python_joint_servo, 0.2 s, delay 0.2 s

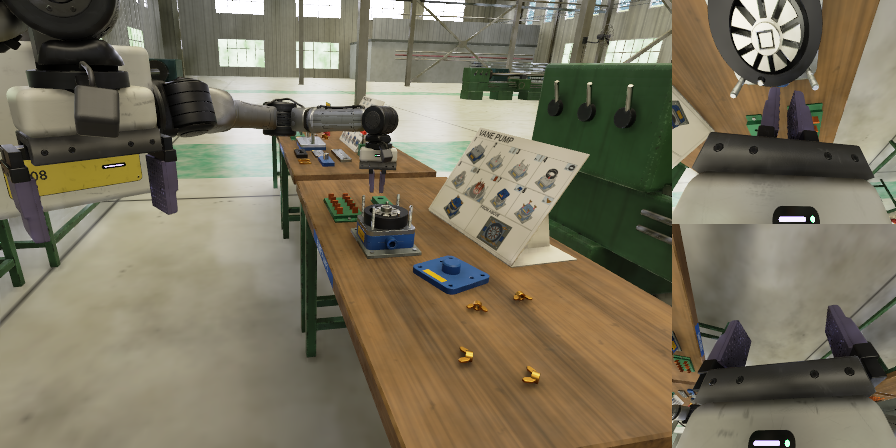R joints 105 26 -88 94 -76 97 -110, 519 -78 1131, 0 0 -100, 0 -100 0, 94. L joints 110 118 -106 108 87 -92 -58, 230 647 956, 7 -7 -99, -76 -65 0, 14. Torso joints 305. Camera 911 -175 1256, -66 66 -36, 70 72 2
right.servo_j([1.832, 0.449, -1.535, 1.644, -1.323, 1.699, -1.926])
right.gripper.move(0.094)
left.servo_j([1.925, 2.061, -1.845, 1.890, 1.511, -1.603, -1.017])
left.gripper.move(0.014)
torso.move(0.305)

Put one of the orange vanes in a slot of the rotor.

left.servo_j([1.901, 2.146, -1.793, 1.770, 1.623, -1.713, -1.805])
